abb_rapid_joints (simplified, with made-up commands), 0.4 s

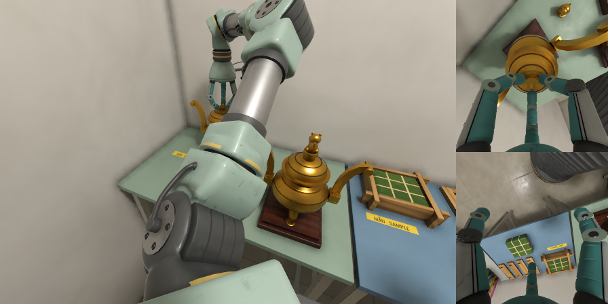R joints 117 16 -86 89 -108 126 122, 452 -32 287, 0 0 -100, 0 100 0, 142, tips 0 -82 147, 71 41 147, -71 41 147. L joints 133 33 86 70 -100 -101 60, 217 718 244, 0 -1 -100, 66 -75 0, 27, tips 0 21 146, 18 -11 146, -19 -11 146. Torso joints 249. Base. Head 74 37. Camera 50 86 519, 22 77 -60, 96 -28 0
T_ROB_R: MoveAbsJ [117.0,16.4,-86.0,89.5,-108.4,126.2,122.2], v10, fine, tool0;
T_ROB_R: g_MoveTo 142.1;
T_ROB_R: Set_thumb [0.0,-81.8,146.7];
T_ROB_R: Set_index [70.7,40.8,146.7];
T_ROB_R: Set_middle [-70.7,40.8,146.7];
T_ROB_L: MoveAbsJ [133.5,33.0,86.2,70.5,-99.9,-100.9,60.5], v10, fine, tool0;
T_ROB_L: g_MoveTo 27.0;
T_ROB_L: Set_thumb [0.0,21.1,145.6];
T_ROB_L: Set_index [18.4,-11.1,145.7];
T_ROB_L: Set_middle [-19.0,-11.0,145.7];
Set_torso [248.6];
Set_base [0.0,0.0,0.0];
Set_head [73.6,36.8];

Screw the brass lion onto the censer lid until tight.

T_ROB_R: MoveAbsJ [116.9,16.6,-86.0,89.6,-108.4,126.1,122.2], v10, fine, tool0;
T_ROB_L: MoveAbsJ [136.6,22.0,84.4,78.1,-101.3,-105.0,63.8], v200, fine, tool0;
T_ROB_L: g_MoveTo 45.2;
T_ROB_L: Set_thumb [0.0,30.1,146.1];
T_ROB_L: Set_index [27.0,-15.5,146.2];
T_ROB_L: Set_middle [-26.6,-15.4,146.2];
Set_base [-0.1,0.0,0.0];
